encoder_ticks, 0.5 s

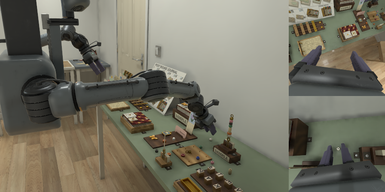R joints 98 14 -122 54 -40 1 -48, 783 -152 53, 58 8 -81, 13 -99 0, 29. L joints 58 110 -28 132 -66 29 -75, 369 386 279, 48 -33 -81, -50 -86 5, 94. Torso joints 379. Base. Camera 35 -955 572, 40 86 -31, 91 -42 2
3165,2205,657,2666,1588,2059,1497,29,2707,3300,1732,3555,1295,2378,1197,94,379,0,0,2048

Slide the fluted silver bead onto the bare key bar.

3135,2188,653,2625,1605,2062,1489,29,2708,3301,1731,3554,1295,2379,1196,94,379,0,0,2048
